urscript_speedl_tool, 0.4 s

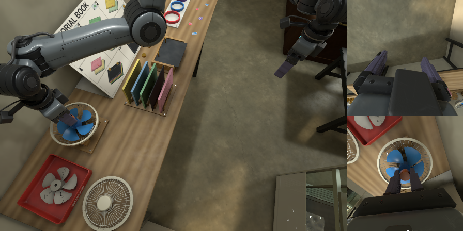R -344 520 220, 0 100 0, -76 0 65, 27. L 407 471 410, 0 100 0, -65 0 -76, 94. Base. Camera 1490, 1 91 41, 100 -1 0

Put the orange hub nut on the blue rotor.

speedl(in_tool([0.004, -0.003, 0.015, 0.00, 0.00, 0.00]), a=5) # right
rq_move(255) # right
speedl(in_tool([0.000, 0.000, 0.000, 0.00, 0.00, 0.00]), a=5) # left
rq_move(0) # left
set_base([0.000, 0.000, 0.000])
